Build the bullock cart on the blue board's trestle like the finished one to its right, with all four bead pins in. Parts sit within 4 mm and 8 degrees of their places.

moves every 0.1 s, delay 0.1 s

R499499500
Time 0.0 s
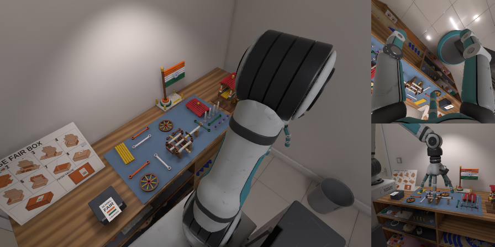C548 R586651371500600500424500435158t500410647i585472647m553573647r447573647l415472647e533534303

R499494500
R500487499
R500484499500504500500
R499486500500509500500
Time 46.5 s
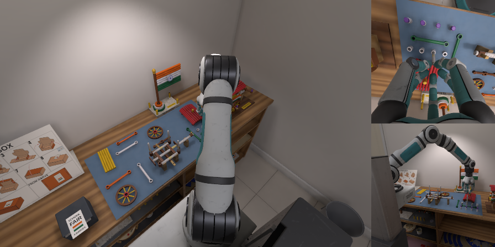C548 R527686438499600500400499507021t500482647i517494646m511515646r489515646l483494646e522567354

R500499499
hold
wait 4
R499498497
hold
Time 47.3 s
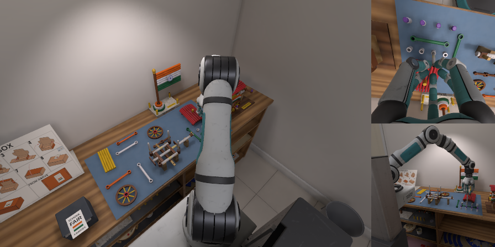C548 R527687438500600500400500507021t500482647i517494646m511515646r489515646l483494646e522567353

R499499498
hold
hold
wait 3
R499508500
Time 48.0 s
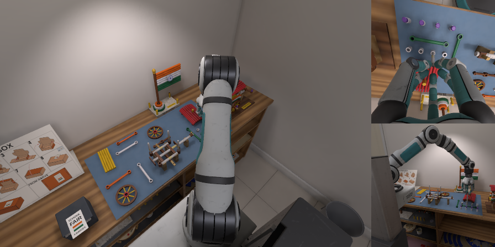C548 R527687438500600500400500507021t500482647i517494646m511515646r489515646l483494646e522567353

R499517500
R499520500499499500500
R500516499t500502500i499500500m499499500r501499500l501501500
R500509499t500505500i496501500m497496500r503496500l504502500
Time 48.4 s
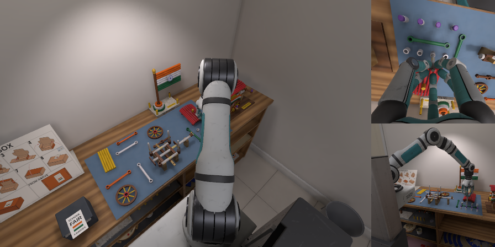C548 R527693438500600499400500506021t500482647i517494646m511515646r489515646l483494646e522571356

R500503499t500505500
R500500499t500505500i496502500m497496500r503496500l505501500
R500500498t500505500i496502500m497496500r503496500l505501500
Rt500505500i495502500m497496500r503496500l505501500
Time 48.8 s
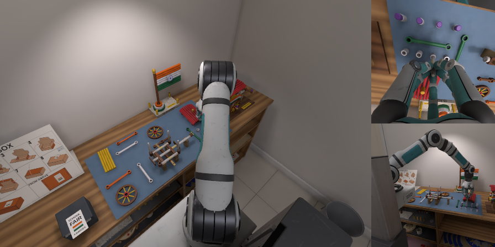C548 R527696439500600499400500506011t500487647i514495646m508511647r492511647l486496647e522573357

Ri495501500m497495500r503495500l506502500
Rt500501499i494502499m500499499r501499499l507502500
R500499499t500505497i495501497m496495496r504495496l505502497
R500498499t500509495i491503494m493490493r507491493l510503493
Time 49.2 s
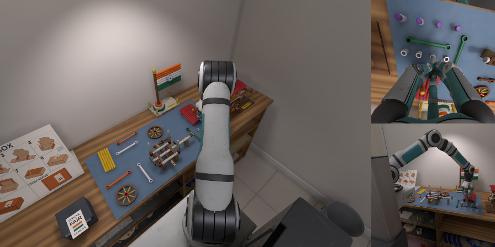C548 R527696438500600499400500506008t500489648i511496648m507510648r493510648l490497649e522573357

R500490499t500512493i486505490m490486490r510487490l515504489
R500480499r510487490
R500472498
R498468496l515503490
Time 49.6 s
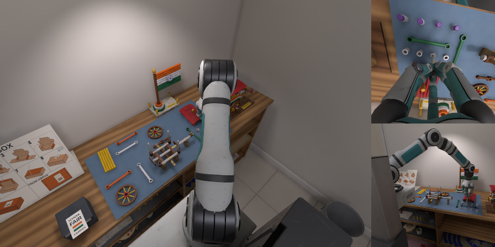C548 R527692438500600499400500506005t500491647i510497647m506509647r494509647l490498647e522570356

R494464492m490488491
R489463486500499499500
R482468476500497499500
R475476467500496500500
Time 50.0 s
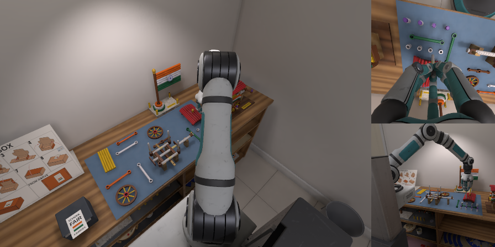C548 R524677435500600500400500506005t500491647i510497646m506509647r494509647l490498647e520561349

R471485462500496501500i488506492l515502491
R468492458500496500500
R467495457500496500500
R467494457499496500500
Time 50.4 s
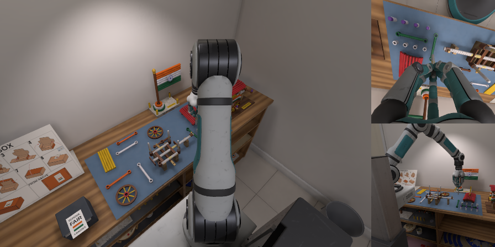C548 R512670419500600500400500500005t500491647i510497646m506509647r493509647l490498647e515549336

R468494457499496500500
R468495457500496501500
R468495457500496501500
R468495457499496500500
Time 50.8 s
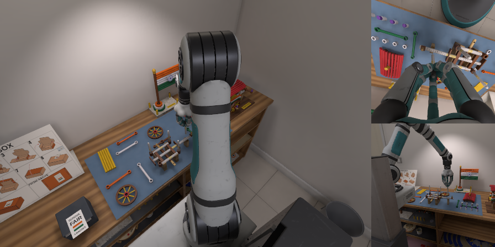C548 R496668398500600501400500493005t500491647i510497646m506509647r493509647l490498647e510539319

R468495458499496500500
R468495458499496501500
R468495457499496501500
R469495458500496500500
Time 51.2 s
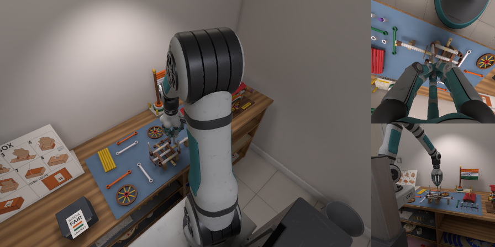C548 R481666379500600500401500486005t500491647i510497646m506509647r493509647l490498647e507534307

R472496464500496500500
R477499470499497501500
R485507479499498501500i488507492r510488491l516501490
R491514487
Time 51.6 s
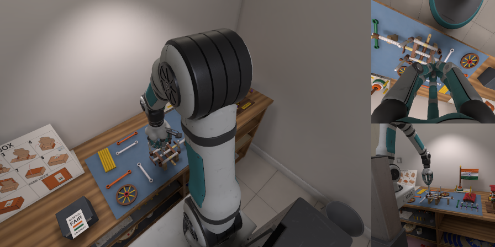C548 R471665365501600500402501482005t500491647i510497646m506509647r493509647l490498647e507533301

R496517494
R499516498
R501510500500499501500
hold
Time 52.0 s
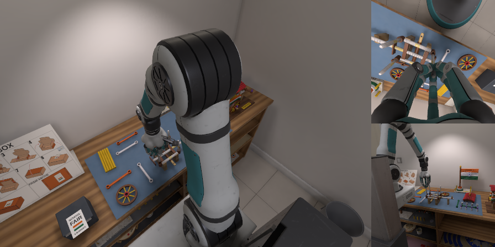C548 R468672362501600500402500481005t500491647i510498646m506509647r494509647l490497647e504534304

R501499499500500500500
hold
hold
hold
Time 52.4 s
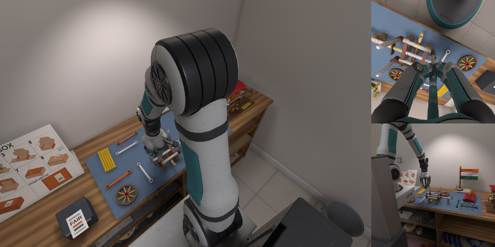C548 R468673362500600500402500480005t500491647i510498646m506509647r494509647l490497647e504534304

hold
hold
R502500501
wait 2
R501499500
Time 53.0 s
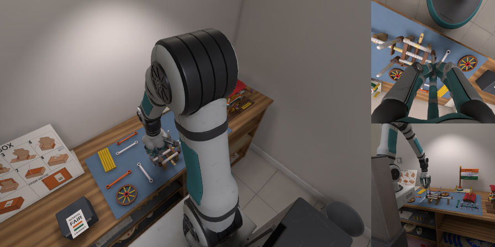C548 R468673362500600500402500480005t500491647i510498646m506509647r494509647l490497647e504534305

hold
Ri488506492r511489491
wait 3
R502500500500500502500
R502502501499500504500
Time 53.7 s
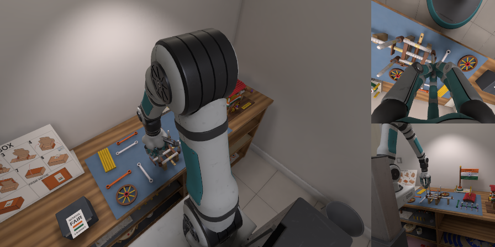C548 R468673362500600500402500480005t500491647i510498646m506509647r494509647l490497647e504534305

R502503501
R501503500
R501504499
R501505499
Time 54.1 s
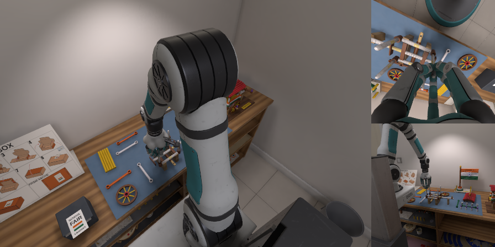C548 R468674362497600499402497480005t500491647i510498646m506509647r494509647l490497647e504534306

R501505500
R501505500
hold
hold
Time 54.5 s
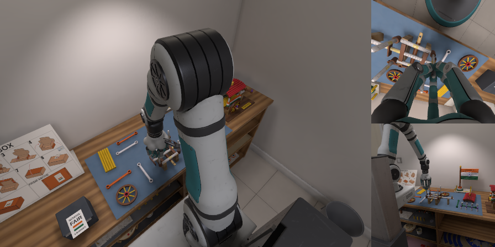C548 R468677362497600499402497480005t500491647i510498646m506509647r494509647l490497647e503535308

hold
hold
hold
R501505499
R501509499t500508496i491505494m492491493r508491493l512501493
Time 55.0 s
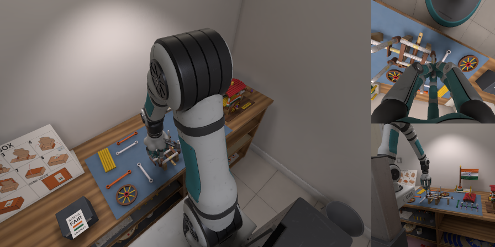C548 R468678362497600499402497480005t500491647i510498646m506509647r494509647l490497647e502536308

R501507500t500503499i497502498m497497498r503497498l504500498
R501503500t500499500i501500500m501500500r500501500l499500500
R501501500
Rt500499499m500500499r500500499
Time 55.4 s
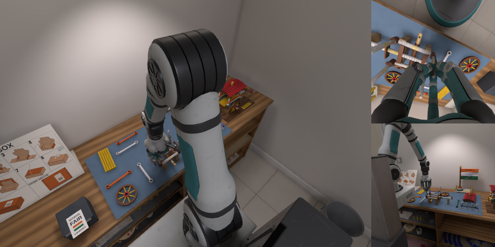C548 R468680362497600499402497480008t500489647i512497647m507510648r493511648l489497647e501536310

R501500500i500500499m500501499r500500499l499500499
Rt500497499i503499499m501502499r498502499l498499499
Rt500494500i507498500m504505500r496505500l495498500
Rt500494500i505498500m503504500r497504500l495498500
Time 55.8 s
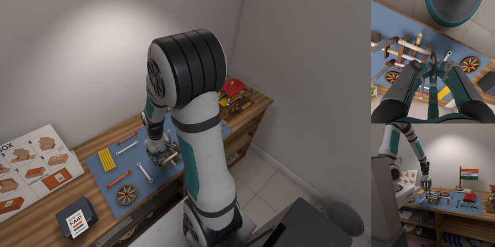C548 R468680362497600499402497480014t500486646i514496646m509513647r491513647l486496646e501536310

Rm502502500
R501497499r499500500l498499500
R501491499
R501485499
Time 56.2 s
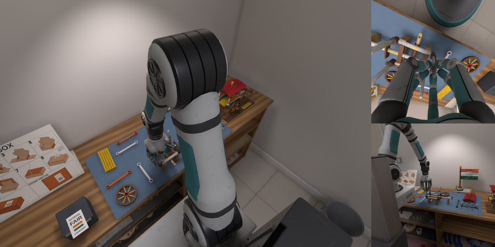C548 R468679362497600499402497480020t500482646i517495646m511515647r489515647l483495647e502536309

R501479500
R501478500
R501482500
R501487500
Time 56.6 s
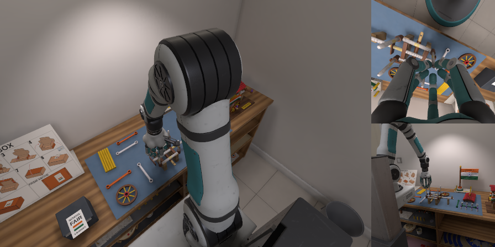C548 R468670362497600499402497480020t500482646i517495646m511515647r489515647l483495647e505533303

hold
R501498500
hold
hold
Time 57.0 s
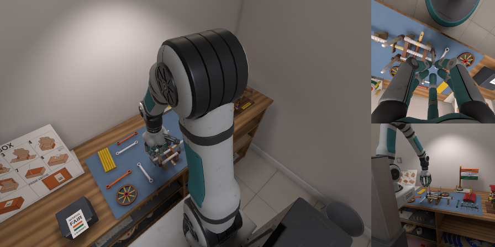C548 R468669362497600499402497480020t500482646i517495646m511515647r489515647l483495647e506533302

Rt500499501i502499501m501501501r500501501l498499501
Rt500486505i519493506m508511504r492511504l483494505
Rt500462508i546485507m523531507r478531507l447482505
Rt500445503i579474490m533545503r468545503l420474490
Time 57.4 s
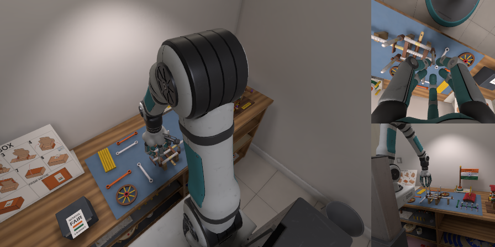C548 R468669362497600499402497480051t500465652i537488653m519527652r480527652l463488653e506533302

Rt500447495i568478483m533545495r468545495l432478483
Rt500465492m522531492r478531492
Ri518494489l484495489
Ri511496491l490497492
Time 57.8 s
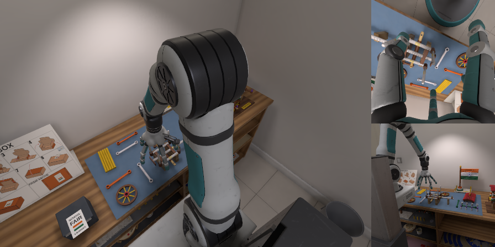C548 R468669362497600499402497480156t500413648i602467638m550569648r450569648l398467638e506533302

Ri509497492r498502499l491497492
hold
R501497499
R499490500
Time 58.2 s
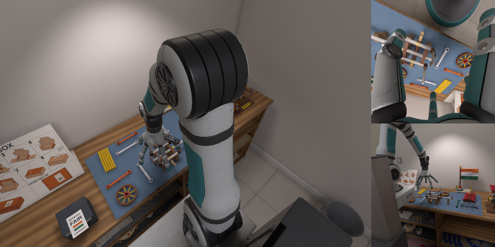C548 R468669362497600499402497480158t500410646i612463630m553573646r447573646l388464629e506533301

R497484501500499500500t500502500m499499500r501499500
R493486501t500505502i499500501m497496502r503496502l501500501
R488492502500498500500t500502500i501500500m499498500r501498500l499500500
R483499503500497500500t500502500r500501500
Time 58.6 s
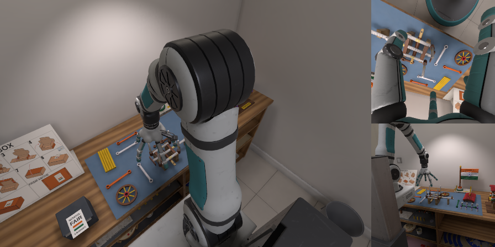C548 R465664363497600499402497479158t500413647i612463629m551571647r449571647l388464629e507532299

R479503504500497500500t500503501i498501502m499498501r501498501l501500501
R478505504500497500500t500500499i499500500m499499500r501499500l501500500
R478505505500497500500t500503499m497497499r502497499
R478505505500497500500t500503499m498497499l499500499
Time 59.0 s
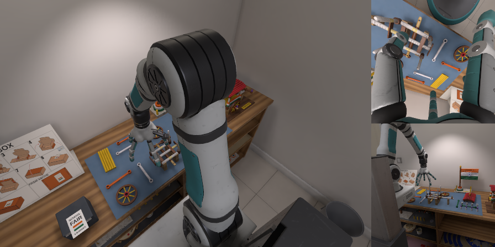C548 R456665364498600499403498474155t500414647i610464632m550569647r450569648l388464630e503534303

R479505504500497500500t500504500m498497499r502497499
R479505503501497501500t500503500i504499496m497496500r503496500
R478504504501497501500t500505500m497496500r503496500
R478504504500497500500t500505500m497495500r503496500
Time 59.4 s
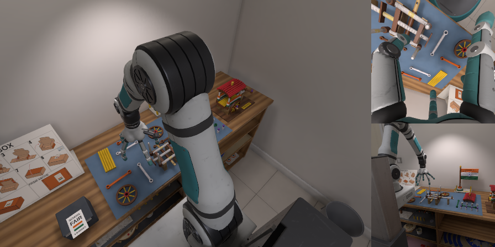C548 R444668366498600499405498469142t500420647i609465633m546563646r453564647l387463629e495537309

R479505504500497500500t500504500m497495500r503496500
R479505504500497500500t500505500m497495500r503496500
R479505504500497500500t500503500m497495500r503496500
R479505504501497501500t500505500m497496500r503496500
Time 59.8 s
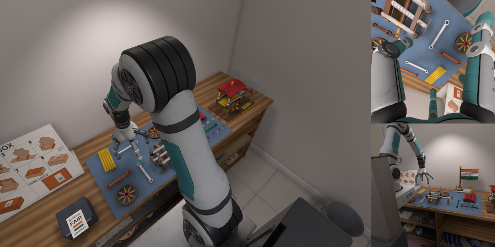C548 R436670368499600499406499465131t500426647i609465633m543558646r456560647l387464629e490540312

R478504504501497501500t500507500m496496500r503496500
R478504504500497500500t500508500m497496500r503496500
R479505504500496500500t500502500m497495500r503496500
R479505505t500500499m497496500r503496500
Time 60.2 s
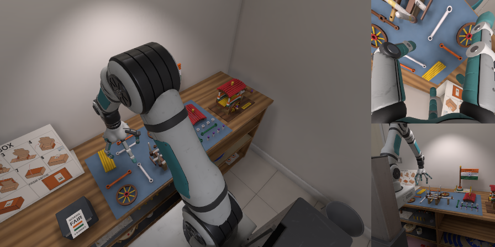C548 R425673370499600499408499461117t500434647i609465633m539553646r460555647l387464629e484544315

R479505504500497500500t500502500m497496500r503496500
R479505504500496500500t500506500m497497500r503496500
R479505504501497501500m497496500r503496500
R479504504501497501500t500507500m497496500r503496500
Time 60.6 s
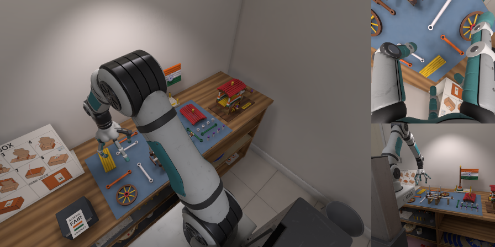C548 R415675372499600499410499456108t500437647i609465633m535549646r463550646l387464629e477549319

R479504504500497500500t500504500m497496500r503496500
R479505504500497500500t500503500m497496500r503496500
R479506504500497500500t500504500m497496500r503496500
R481506504500497500500t500505500m497496500r503496500
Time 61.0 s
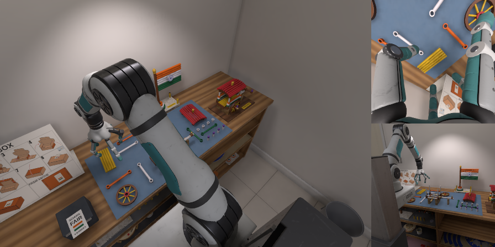C548 R405678373500600500412499452096t500442647i609465633m532544646r467546646l387464629e471554321

R482507504500497501500t500505500m497496500r503496500
R484508504501498501500t500505500m497496500r503496500
R486510503501498500500t500505500m497496500r503496500
R487512502500498500500t500505500m497496500r503496500
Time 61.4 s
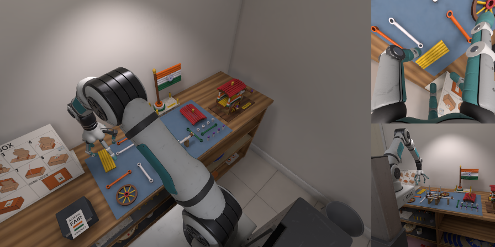C548 R396682375500600500415500448083t500450647i609465633m528539646r470541647l387464629e464562324

R488515502500498500500t500505500r503496500
R488521503i504499496r502498500l501500501
R490528502500498501500t500501500m500500501r500499500l500500501
R494535501m500501500r500499500
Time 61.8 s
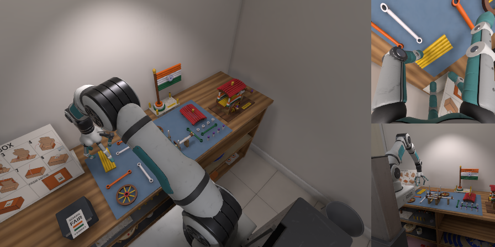C548 R391690376500600500416500446075t500454647i609465633m526536646r473538647l387463629e459568326

R497535501t500501500m500499500r501499500
R499527500m500499500
R501517500l499499498
R502507499l498499498
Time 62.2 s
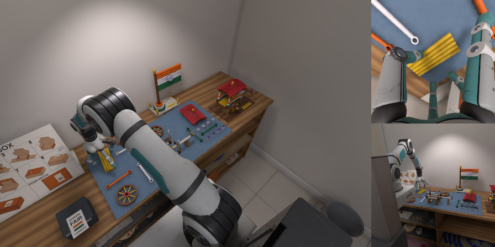C548 R390705376500600500416500445074t500455647i609465633m527536647r473537647l389464631e454579329

Rl497499497
Rl497499497
hold
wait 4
R502505501
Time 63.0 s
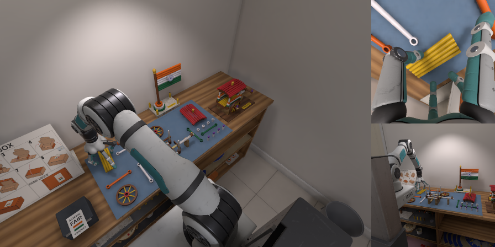C548 R390705376500600500416500445074t500455647i609465633m527536647r474537647l388464630e454579329

R502512501500499500500
R502516500500498499500
R502515500
R502514500
